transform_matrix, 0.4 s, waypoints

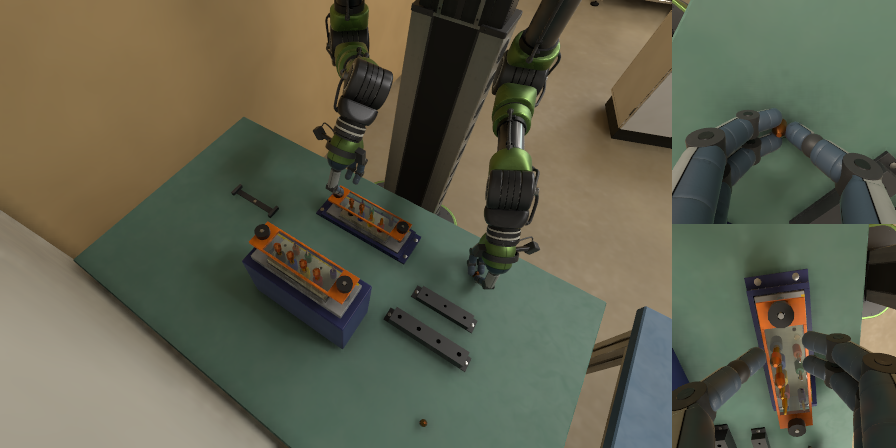R 400 -19 127, -3 0 -100, -100 5 3, 30, tips 0 -24 146, 12 23 146, -12 23 147. L 381 332 18, 0 0 -100, 82 57 0, 2, tips 0 10 145, 12 -10 147, -12 -8 147. Base. Camera 825 255 763, -43 -31 -85, -56 83 -2
right matrix: -0.050 -0.998 -0.030 0.400 -0.999 0.050 0.003 -0.019 -0.002 0.030 -1.000 0.127; gripper: 0.030; thumb: 0.000 -0.024 0.146; index: 0.012 0.023 0.146; middle: -0.012 0.023 0.147
left matrix: -0.568 0.823 0.002 0.381 0.823 0.568 -0.002 0.332 -0.003 0.001 -1.000 0.018; gripper: 0.002; thumb: 0.000 0.010 0.145; index: 0.012 -0.010 0.147; middle: -0.012 -0.008 0.147
base: 0.000 0.000 0.000

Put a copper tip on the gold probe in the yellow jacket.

right matrix: 0.021 -1.000 -0.001 0.359 -1.000 -0.021 0.002 -0.082 -0.002 0.001 -1.000 0.129; index: 0.012 0.024 0.146; middle: -0.012 0.024 0.147
left matrix: -0.501 0.865 -0.005 0.384 0.865 0.501 -0.007 0.292 -0.004 -0.008 -1.000 0.069; gripper: 0.001; thumb: 0.000 0.005 0.143; index: 0.012 -0.006 0.145; middle: -0.012 -0.005 0.145
